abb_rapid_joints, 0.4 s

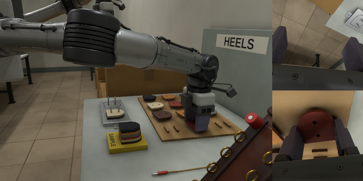R joints 95 69 -110 78 95 -75 22, 517 -564 809, 0 0 -100, -25 -97 0, 52. L joints 113 11 -86 93 113 -97 84, 447 -41 1083, 0 0 -100, 0 -100 0, 94. Torso joints 200. Base. Camera 63 -974 1091, 49 82 -30, 86 -51 0
T_ROB_R: MoveAbsJ [95.1,69.3,-110.3,77.9,95.0,-75.3,22.4], vmax, fine, tool0;
T_ROB_R: g_MoveTo 52.5;
T_ROB_L: MoveAbsJ [112.8,11.1,-86.1,92.8,112.9,-96.8,83.8], vmax, fine, tool0;
T_ROB_L: g_MoveTo 94.0;
Set_torso [200.5];
Set_base [0.0,0.0,0.0];

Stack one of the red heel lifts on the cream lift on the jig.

T_ROB_R: MoveAbsJ [98.6,73.2,-109.0,87.5,92.8,-79.5,28.4], vmax, fine, tool0;
T_ROB_R: g_MoveTo 42.5;
T_ROB_L: MoveAbsJ [112.8,11.2,-86.1,92.9,113.0,-96.8,83.8], vmax, fine, tool0;
Set_base [0.1,0.2,0.0];
